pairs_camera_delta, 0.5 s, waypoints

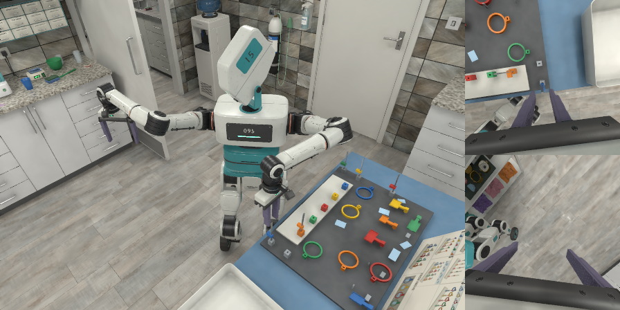R -523 -73 1446, 5 77 64, -99 -6 14, 128. L 145 239 1130, 7 78 62, -71 48 -52, 36. Base. Camera 1079, -5 -77 -64

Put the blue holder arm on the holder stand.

R: position x=+0 y=+0 z=+0 | L: position x=+4 y=+75 z=+63 rotation rx=+0.0 ry=-0.3 rz=-0.3 | base forward=+0 left=+0 turn_left=+0.0
